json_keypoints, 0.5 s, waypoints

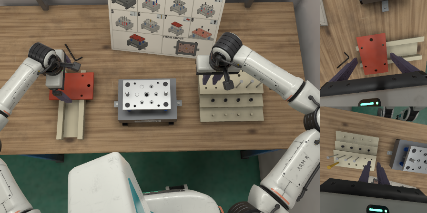R 488 -261 167, 0 0 -100, 9 100 0, 23. L 573 255 65, 0 0 -100, -100 10 0, 128. Base. Camera 178 -46 1104, 25 -3 -97, -12 -99 1
{"right": {"points": [487.4, -261.5, 287.0, 485.6, -282.5, 166.9, 489.6, -239.8, 167.1]}, "left": {"points": [572.1, 255.7, 184.6, 499.0, 262.5, 64.3, 646.2, 248.3, 64.9]}, "base": [0.0, 0.0, 0.000]}

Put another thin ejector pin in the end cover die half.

{"right": {"points": [491.6, -349.2, 262.6, 489.7, -370.8, 142.6, 493.8, -328.0, 142.6]}, "left": {"points": [572.1, 255.6, 184.5, 498.9, 262.4, 64.2, 646.1, 248.3, 64.8]}}
